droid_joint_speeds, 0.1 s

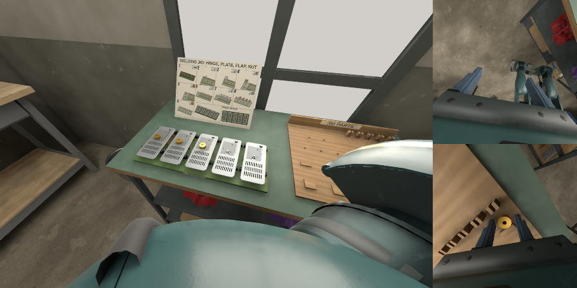R joints 71 108 -114 44 -54 67 -5, 39 -802 29, -1 0 -100, -93 -37 1, 42. L joints 138 83 -120 130 -75 99 44, 309 331 209, 0 0 -100, -5 -100 0, 94. Torso joints 372. Base. Head -25 46. Camera 102 -34 482, 63 -30 -72, -43 -90 0

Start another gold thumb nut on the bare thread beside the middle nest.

[0.00, 0.00, 0.00, 0.00, 0.00, 0.00, 0.00, 0.88, 0.00, 0.00, 0.00, 0.00, 0.00, 0.00, 0.00, 0.14, 0.000, 0.000, 0.000, 0.00, 0.00, 0.00]
